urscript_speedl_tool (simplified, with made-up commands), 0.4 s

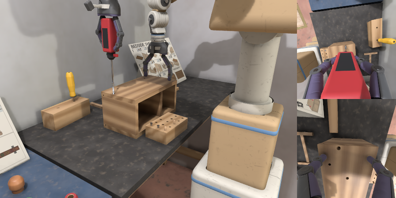R 39 266 991, 0 100 0, 83 0 -56, 106, tips 0 -61 146, 0 62 146. L -130 111 788, -3 100 -1, -78 -1 62, 34, tips 0 24 145, 0 -27 146. Base. Camera 430, 0 36 93, 100 0 0

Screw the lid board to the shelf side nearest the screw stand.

right: speedl(in_tool([0.000, 0.000, 0.000, 0.00, 0.00, 0.00]), a=5)
right: rq_move(69)
right: set_thumb([0.000, -0.018, -0.001])
right: set_index([0.000, 0.026, -0.002])
left: speedl(in_tool([0.000, 0.000, 0.014, 0.00, 0.00, 0.00]), a=5)
left: rq_move(216)
left: set_thumb([0.000, 0.000, 0.000])
left: set_index([0.000, 0.000, 0.000])
set_base([0.000, 0.000, 0.000])
